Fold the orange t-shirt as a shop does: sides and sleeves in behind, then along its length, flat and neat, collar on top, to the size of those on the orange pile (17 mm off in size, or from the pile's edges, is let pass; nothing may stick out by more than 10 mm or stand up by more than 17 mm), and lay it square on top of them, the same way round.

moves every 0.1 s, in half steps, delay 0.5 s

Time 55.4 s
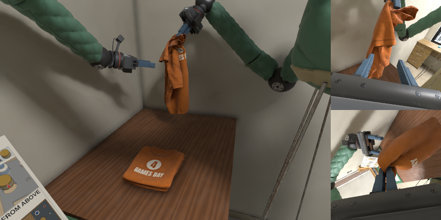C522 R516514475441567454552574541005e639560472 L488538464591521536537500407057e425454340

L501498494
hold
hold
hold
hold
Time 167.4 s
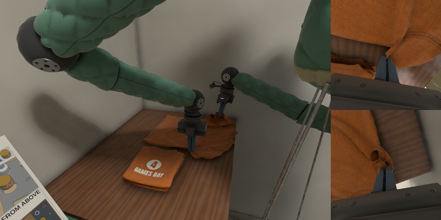C522 R573613491487599509555500584003e667589400 L526623424497600494594500465003e442508358

R510504510504532502500 L502494496496500501500
R510504510506532501500 L501494494
R510504510506532501500 L501496494498500501500
R512504511504530502500 L499496496497500502500
R510502510504530502500 L501494497
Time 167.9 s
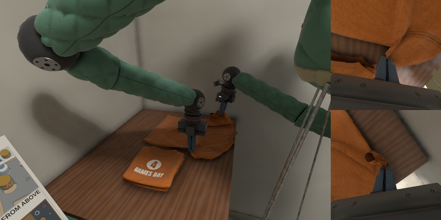C522 R575612494488598514576500565003e661590393 L526622424496600492594501465003e442507359

R511502512503530501500 L501494497498500501500
R511504512503530501500 L501496497498500501500
R510504510504528502500 L501496497497502502500
R506500505503518501500
hold
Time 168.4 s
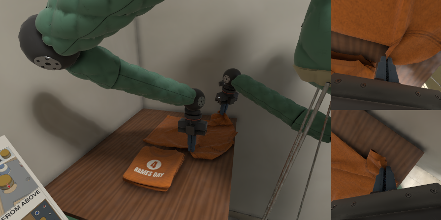C522 R578614497491597521592500540003e653591385 L526622423496599489594500465003e442507360

hold
hold
hold
R503498501
hold
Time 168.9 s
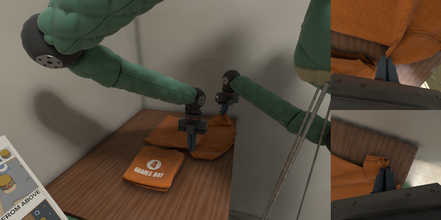C522 R580615500496597525598500517003e646591381 L526621422494599487593501464003e442506361

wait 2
R504498502503504501500 L502498496
R505500507506508501500 L502498492
R506502508508510502500 L502498489498498501500
R506502508508510502500 L500498490e501496504
R507502510508510502500 L500498490497500499500
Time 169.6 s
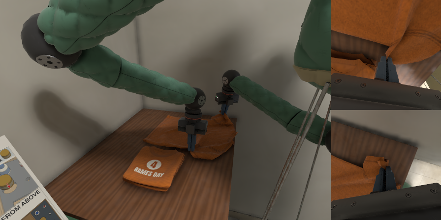C522 R580615501496597525599499517003e646591382 L526621422494599487593501464003e442506361

R508504509507510500500 L502498489496500501500
R507504510507512500500 L502498489
R506502508510512500500 L502498489498500501500
R506502508510510500500 L500498490498500501500
R508502509508510502500 L502498489498500501500
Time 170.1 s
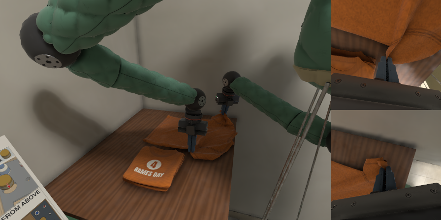C522 R581616503497595531600500509003e645591380 L525621420494599486594501465003e442506361

R508502512508512502500 L502498489498500501500
R507502510509512499500 L500498490497500502500
R507502510509510499500 L502498492
R507502510508510502500 L502498492497500499500
R506502508506508501500 L502498492
